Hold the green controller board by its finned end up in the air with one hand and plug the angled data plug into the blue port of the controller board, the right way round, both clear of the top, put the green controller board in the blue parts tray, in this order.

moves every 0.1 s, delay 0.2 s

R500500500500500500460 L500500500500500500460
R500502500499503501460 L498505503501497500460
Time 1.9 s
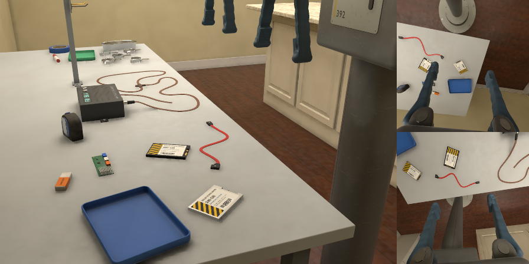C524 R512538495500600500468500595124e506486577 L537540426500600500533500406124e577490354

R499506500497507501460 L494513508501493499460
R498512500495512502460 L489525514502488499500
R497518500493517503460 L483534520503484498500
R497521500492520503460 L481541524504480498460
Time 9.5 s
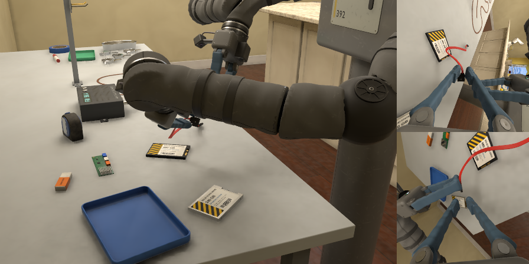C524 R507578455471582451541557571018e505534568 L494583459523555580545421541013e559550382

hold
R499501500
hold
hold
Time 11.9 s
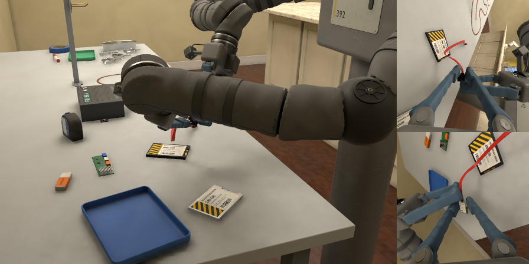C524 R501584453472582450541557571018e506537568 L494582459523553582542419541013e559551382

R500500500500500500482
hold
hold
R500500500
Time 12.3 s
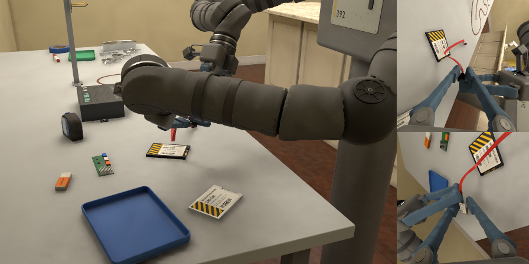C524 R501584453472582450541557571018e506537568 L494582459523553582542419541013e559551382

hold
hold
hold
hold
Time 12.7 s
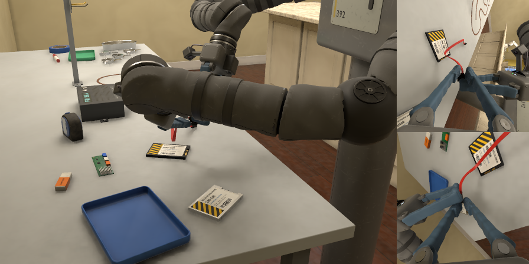C524 R501584453472582450541557571004e506537568 L494582459523553582542419541013e559551382

hold
L500500500499500500510
hold
hold
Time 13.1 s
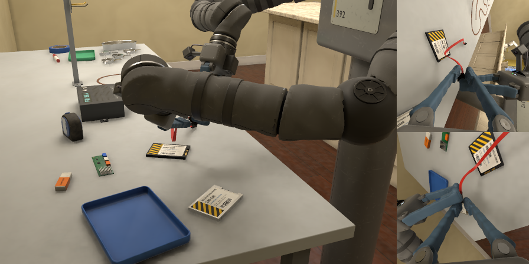C524 R501584453472582450541557571004e506537568 L494582459523553582542419541013e559551382

hold
hold
hold
L498498497
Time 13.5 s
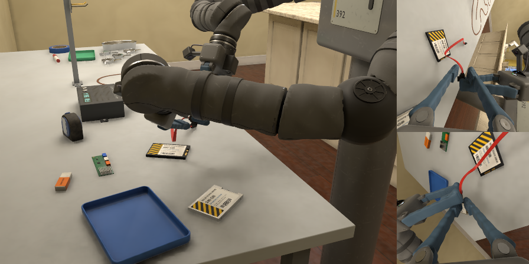C524 R501584453472582450541557571004e506537568 L494582459523554581542419542023e559551382

L494494491
L487491486499501502500
L480491483496502505500
L473495485492504509500
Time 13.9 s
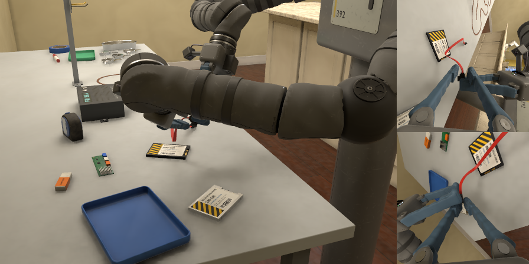C524 R501584453472582450541557571004e506537568 L493582458523554581542419542023e558550382

L469500488488505513500
L467504491485506516516
L467507493483507517500
L468508494483508517500
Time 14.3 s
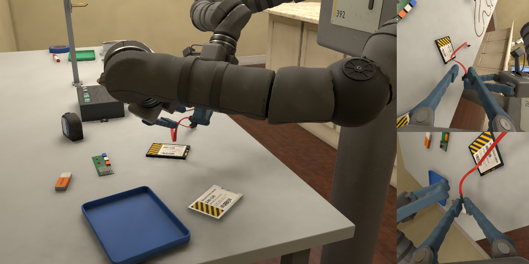C524 R501584453472582450541557571004e506537568 L486580453521560577549426545023e553543383

L468509495482509517500
L468509495482509516500
L468510495482509516500
L468510496482509515500
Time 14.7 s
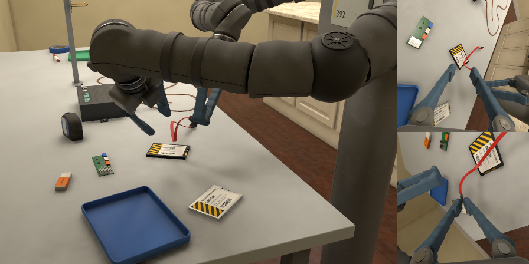C524 R501584453472582450541557571004e506537568 L476582451515576563565444551039e547535388

L468509495482510515500
L468509496482510514500
L468509496481511513500e485487529
L468510495481511513500
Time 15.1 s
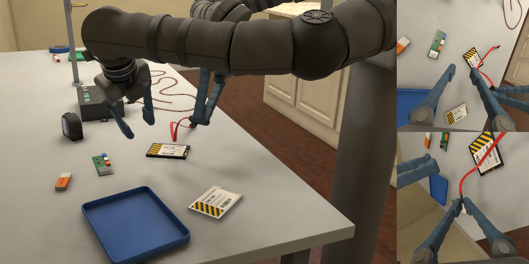C524 R501584453472582450541557571004e506537568 L466585450507588547578466553039e541529395

L468512495480511512500
L469517495481510511500
L472524496482510510500
L477530496486508508500
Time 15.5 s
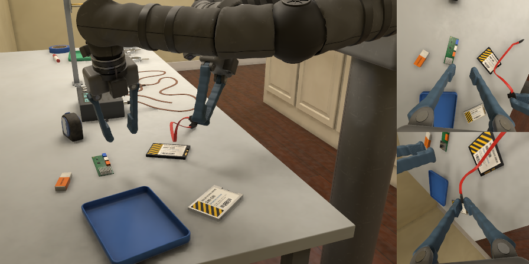C524 R501584453472582450541557571004e506537568 L456588449498596528588488547039e536525405

L486534498491505506500
L493534499
L497530500
L499522500
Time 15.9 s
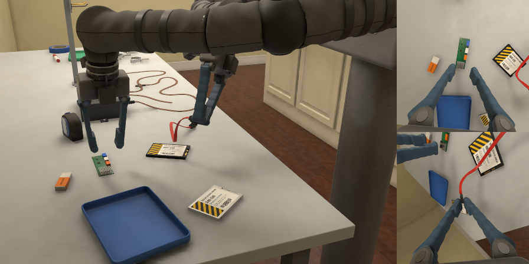C524 R501584453472582450541557571004e506537568 L448597448491599513592503539039e534525416

L499513499499500500500
L500506500
hold
hold
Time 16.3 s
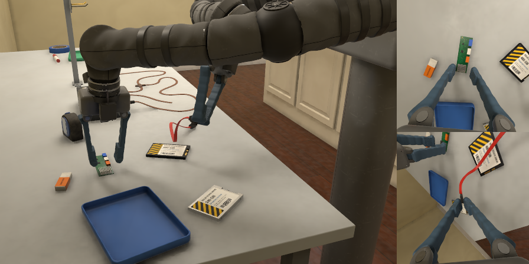C524 R501584453472582450541557571004e506537568 L447605448490599511592505539039e534529419

L500500500
hold
L499502500
L497506500
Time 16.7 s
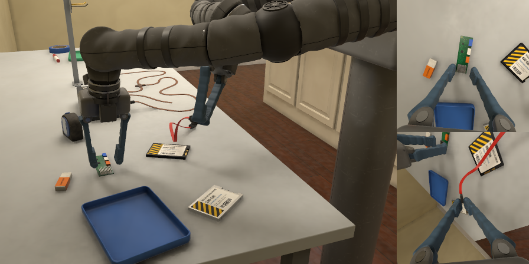C524 R501584453472582450541557571004e506537568 L447605448490599511592505538039e534529420

L496510500
L497512499
L498511500
L499509499
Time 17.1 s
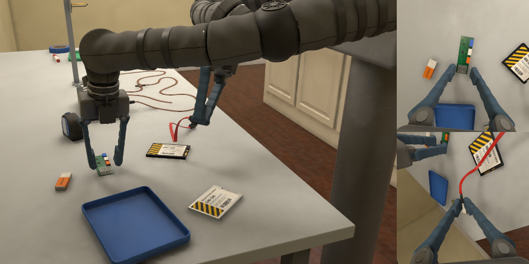C524 R501584453472582450541557571004e506537568 L447607448490599511592505538039e534529423

L499506500
hold
hold
hold
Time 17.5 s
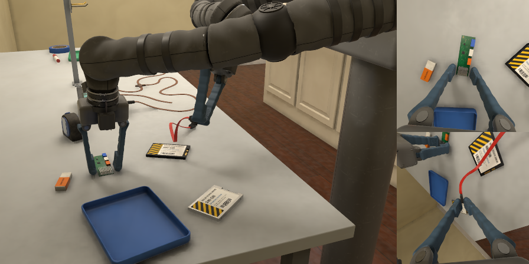C524 R501584453472582450541557571004e506537568 L446610448490599511592505538039e533530426

L500500500500500500480
hold
hold
hold
hold
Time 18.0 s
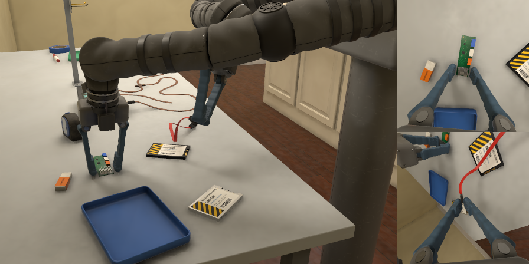C524 R501584453472582450541557571004e506537568 L446610448490599511592505538038e533530427

hold
hold
L500500500500500500490
hold
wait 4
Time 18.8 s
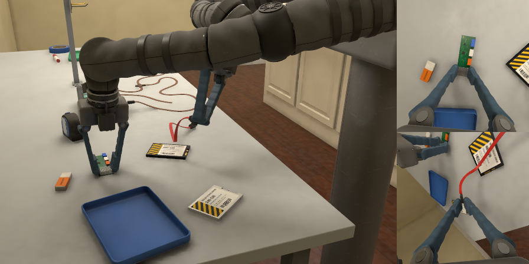C524 R501584453472582450541557571004e506537568 L446610448490599511592505538025e533530427

hold
L504495500
L510490501
L519491501
L525496502
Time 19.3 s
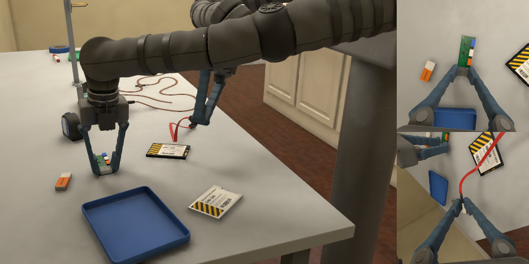C524 R501584453472582450541557571004e506537568 L447609448490599510592505539025e534530423

L524504502
L518509502501500500510
hold
hold
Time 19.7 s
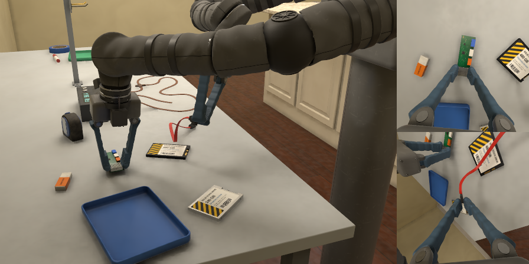C524 R501584453472582450541557571004e506537568 L453608448490599510592506539025e536532411

L501502500
hold
hold
L500500500499501499500
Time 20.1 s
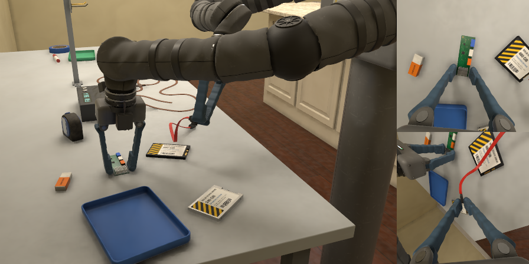C524 R501584453472582450541557571004e506537568 L455610448490599511592506539035e538534408

L500500500496500496500
L500499500493500493500
L500499500491500491500
L500498500492500492500
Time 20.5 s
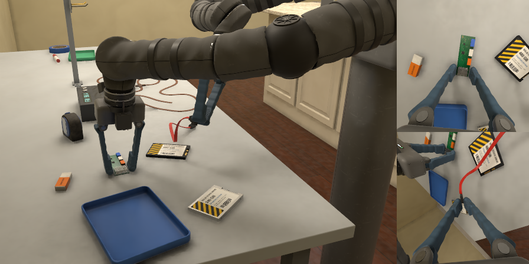C524 R501584453472582450541557571004e506537568 L455610448492599509592504538035e537533410

L501498500494500495500
hold
L501499500498500499500
L500500500
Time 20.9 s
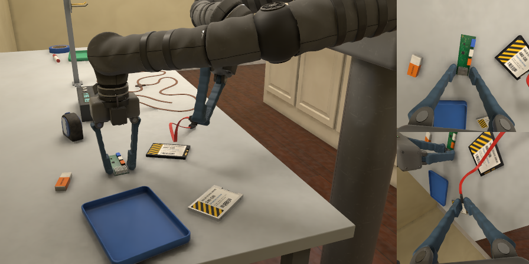C524 R501584453472582450541557571004e506537568 L455610448499600501592500538035e534529422

hold
hold
hold
L500502500500499500500
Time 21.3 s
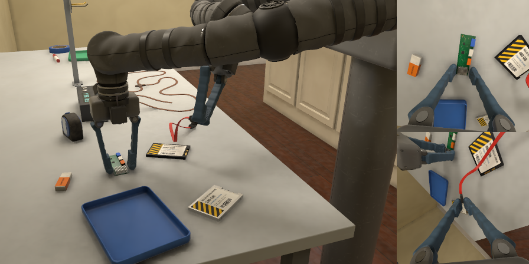C524 R501584453472582450541557571004e506537568 L455610448500600500592500538035e533529424

L500504500500499500465
hold
L500503500
hold
hold
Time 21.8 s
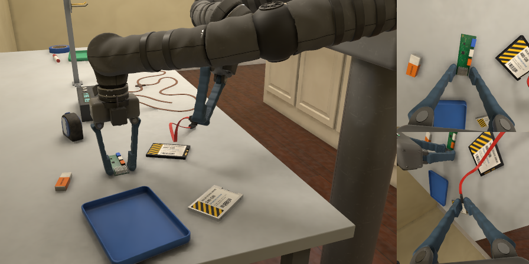C524 R501584453472582450541557571004e506537568 L455611448500600500592500539028e533529424

hold
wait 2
R499497502501500498500 L503490500502498499500
R498494505502499497500 L507478500504496498500
R497489508503498495500 L513465499509492496500
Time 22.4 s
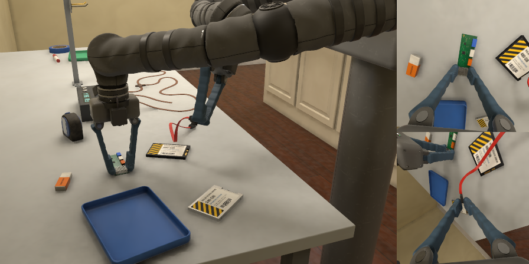C524 R501584453472582450542557571004e506537568 L455610448500600500592500539025e534529424

R497485510504498493500 L519459499512489493500
R497483511505498492500 L524462499515487491500
R497482511505497491500 L528468500517486489500e511500460
R497482511505497491500 L530475500518485488500
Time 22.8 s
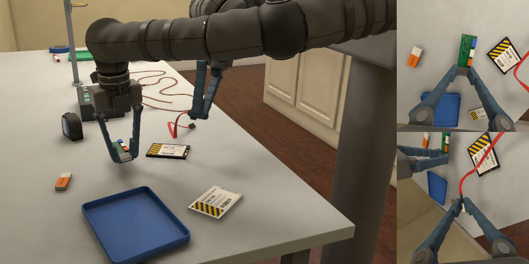C524 R500581456477585452543553573004e506534569 L459601448504600509588493546025e534526415

R496482511505497491500 L530479499518485487500
R497482510505497491500 L530482498518485486500
R496482510505497492500 L530484499517485485500
R497483509505497492500 L530485499517486484500
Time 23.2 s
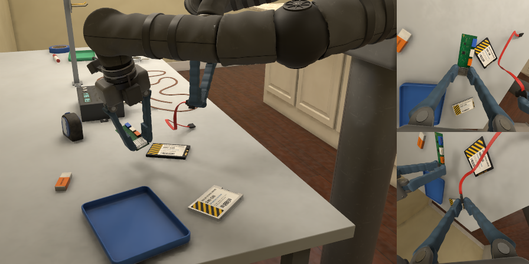C524 R499575459487589456546544577004e504529570 L468593448513595528578473557025e538527402

R497484508504497492500 L531485499516486484500
R497484506504497491500 L530485499516487483500
R497484505504497491500 L530485499515487483500
R497484503505497491500 L530485499515488482500
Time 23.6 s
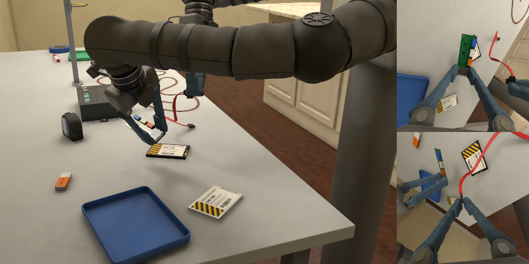C524 R498569462498592461547535581004e503523570 L479587447523584549560448561025e544532391

R498484502505497491500 L530485498515488482500
R499484500505497491500 L530485498515489481500
R498485498504497491500 L530485498515490480500
R498486497504497491500 L529484498514490480500
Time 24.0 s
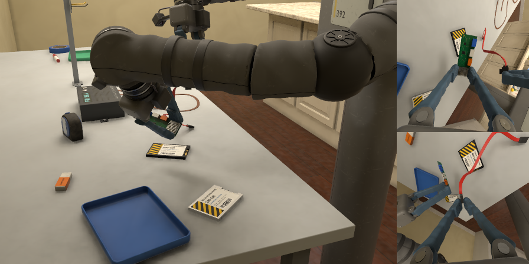C524 R497564463508594466547527584004e502518567 L488583447530570565540429558025e550537384

R499486495504497492500 L529484498514491479500
R499486494504497492500 L529485498513492479500
R499486492504497492500 L529485498513493479500
R499487491504497491500 L529485498513493479500
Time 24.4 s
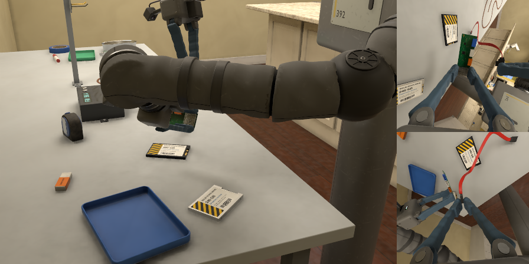C524 R497560462518594470547519586004e500514562 L497578446536552577517415549025e556542379

R500487490504497491500 L529484497513494478500e523524491
R500488489504497491500 L529484497513495478500
R501489489504497491500 L529484497513496478500
R501491488503497491500 L528483498513497478500
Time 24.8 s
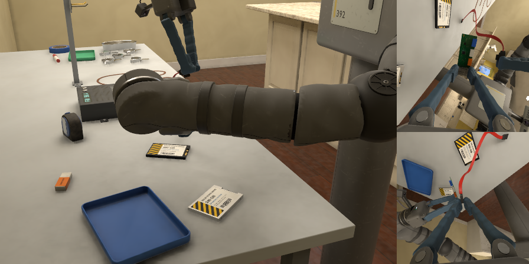C524 R496555459528593475545510589004e499510555 L506573445540532586493408538025e563549376

R502493488503498492500 L527482498513497478500
R505500488503498493500 L523480499512498479500
R507507488503498494500 L519479499510499481500
R509514490 L510479501507500487500
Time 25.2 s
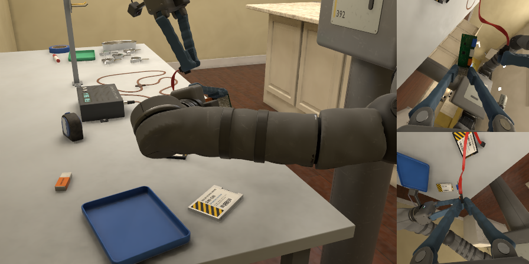C524 R497553455538590479543503590004e499508547 L515567445542511590469408525025e570556374

R509517493 L502480502
R508516496500500499500 L498485502
R506513497 L497491502
R504508498e500510499
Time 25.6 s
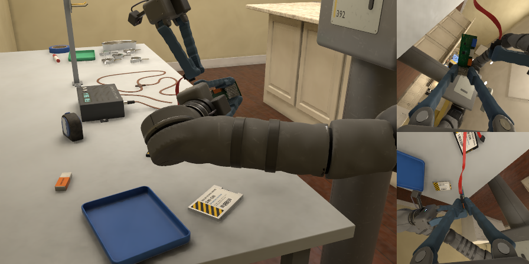C524 R500558453541589481542500591004e499510543 L517561445542501591459411520025e572558374

hold
L500500500
hold
hold
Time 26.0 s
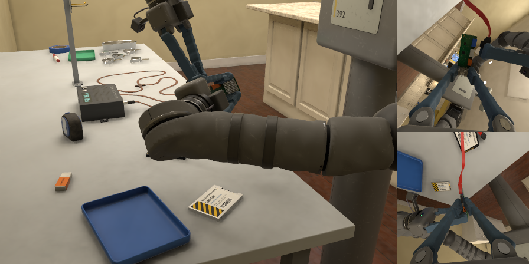C524 R501560452541589481542500591004e499512543 L517560445542500591459411519025e572557374

hold
hold
hold
R501501500500500499500
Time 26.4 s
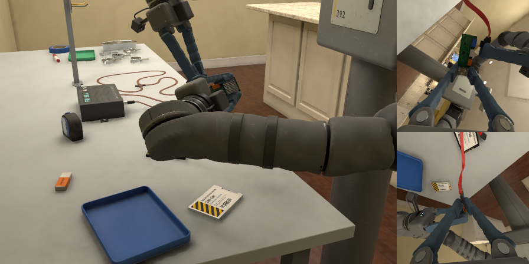C524 R501560452541589481542500591004e500513543 L517560445542500591459411519025e572557374

R501503499
R502504499
R502504499
R502504499
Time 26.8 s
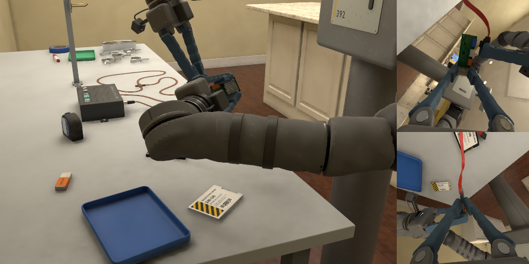C524 R501560452542589481542500591004e500513543 L517560445542500591459411519025e572557374

hold
R502504499
R502504499
R502504500
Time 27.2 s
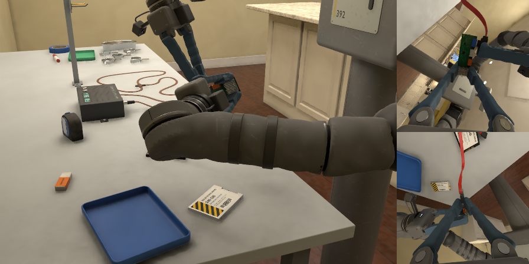C524 R501561452542589481542500591004e500514543 L517560445542500591459411519025e572557374

R502504500 L499499500501500501500
R502505500 L499498501
R502505499 L499497501502500502500
R503506499 L499497500502500503500
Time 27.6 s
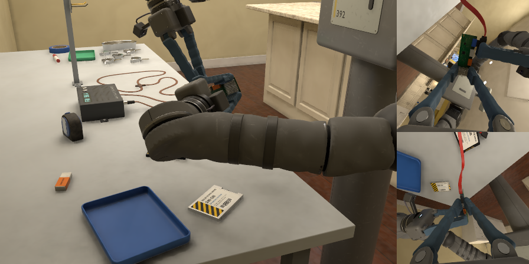C524 R502562452542589481542500591004e500515543 L517560445542500591459411520025e572557374

hold
R504505499 L499496501502500504500
R503505499
hold
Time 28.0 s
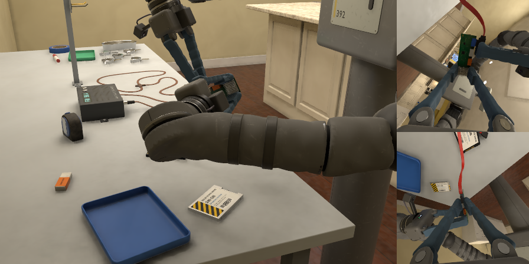C524 R502563452541589481542500591004e500515543 L517561445543500590459411520025e572557374

hold
R502504499499499499500
R502504499499499498500
R502504499498500496500
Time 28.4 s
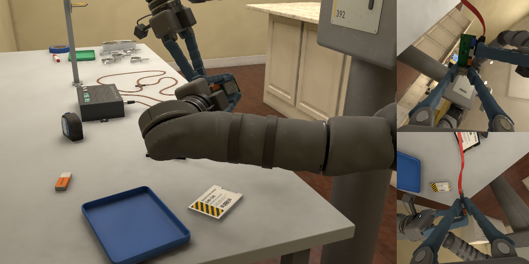C524 R502563452541589481542500591004e500515543 L517561445542501591460411520025e572557374

R502505499498500495500
R502505499498500495500 L499496501503500503500
R502505499498500496500
hold
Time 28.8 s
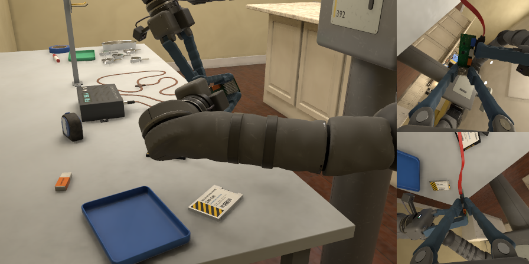C524 R502563451544587479542500591004e500516543 L517561445542501591459411520025e572557374

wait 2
R502503500 L499496500502500502500
R501502500 L499497500501500501500
R500500501 L500497500501500500500
R499499501500500499534 L500498500
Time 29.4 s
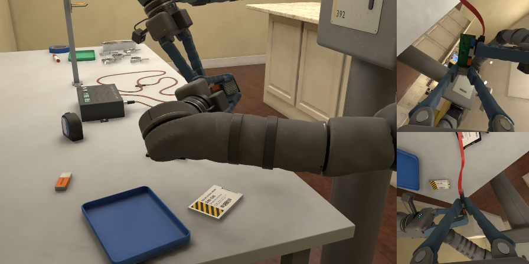C524 R502563451546586478542500591004e500517544 L517561445542500591459411519025e572557374

L500499500500500500500
hold
L500500500500500500500
hold
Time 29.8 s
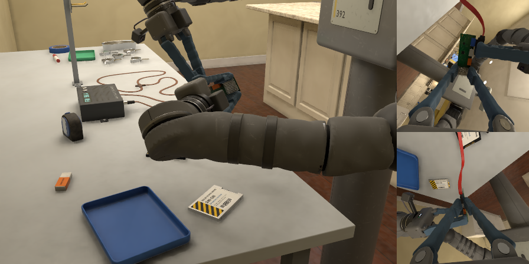C524 R502563452547585478542500591009e500517544 L517560445543500591459411519025e571557374

hold
R499499500500500501532
R499500500497502502500
R499501500493504504500
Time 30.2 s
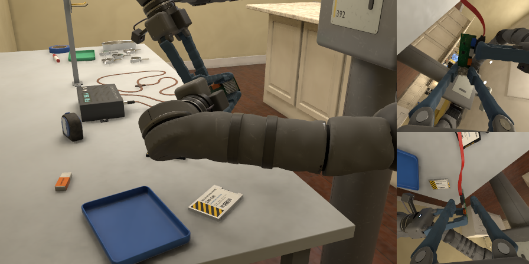C524 R502563452547585478542500591056e500517544 L517560445542500591459411519025e572557374

R499503500488507506500
R499503500484510508500
R499503500482511509500
R499502500480512509500
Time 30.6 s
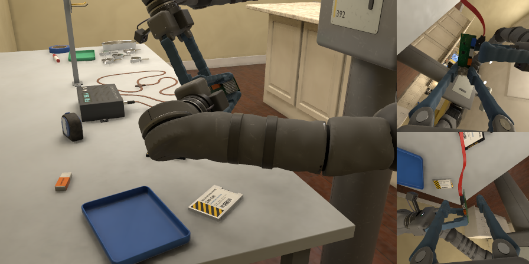C524 R502563452542586470546509588072e500520548 L517560445542500591459411519025e572557374

R499502500480512509500
R499502499480512510500
R499502500480512510500 L500500500
R499502499480512510500
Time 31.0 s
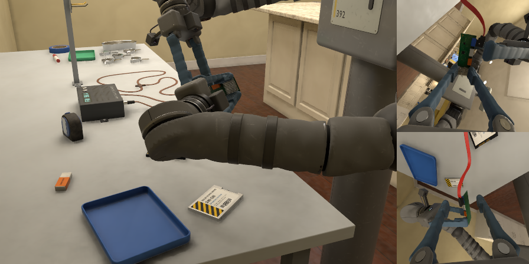C524 R501565452526580445555534576072e504533566 L517560445542500591459411519025e572557374

R499503500480512509500
R499503500480512509500
R499503500480512509500e531540531
R499502500480512510500
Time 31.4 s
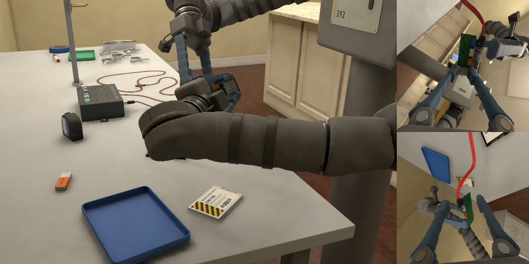C524 R501565451511570429559553561072e509541575 L517560445542500591459411519025e572557374

R499502500480512510500
R500502500480512510500
R499502501480512510500
R500502500480512510500
